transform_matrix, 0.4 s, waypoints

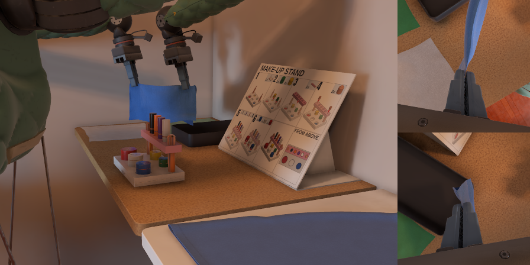R 701 -296 196, -4 -25 -97, -99 15 1, 2. L 730 -114 197, -4 -26 -97, -99 15 0, 2. Base. Camera -648 -635 354, 95 21 -22, 22 -98 0
right matrix: -0.146 -0.988 -0.044 0.701 -0.957 0.152 -0.248 -0.296 0.252 0.006 -0.968 0.196; gripper: 0.002
left matrix: -0.147 -0.988 -0.044 0.730 -0.954 0.154 -0.256 -0.114 0.260 0.005 -0.966 0.197; gripper: 0.002
base: 0.000 0.000 0.000

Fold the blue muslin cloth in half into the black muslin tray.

right matrix: 0.073 -0.997 0.012 0.741 -0.964 -0.074 -0.256 -0.326 0.256 0.007 -0.967 0.196; gripper: 0.000
left matrix: 0.072 -0.997 0.015 0.728 -0.962 -0.074 -0.264 -0.141 0.265 0.005 -0.964 0.197
